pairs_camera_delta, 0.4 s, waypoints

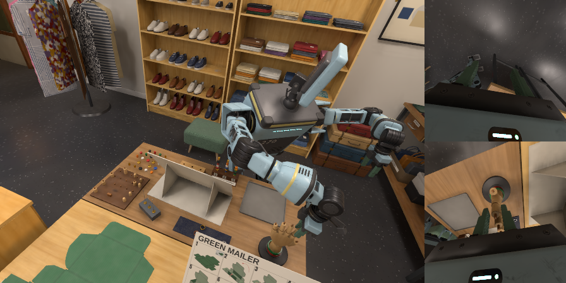R 329 340 788, -23 73 64, -41 53 -75, 26. L 814 145 1082, -10 80 60, -9 59 -80, 71. Base. Camera 1703, 10 -79 -60

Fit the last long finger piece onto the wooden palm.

R: position x=-1 y=-40 z=-30 rotation rx=-0.2 ry=-0.3 rz=+0.4 | L: position x=+0 y=+0 z=+0 | base forward=+0 left=+0 turn_left=-0.1
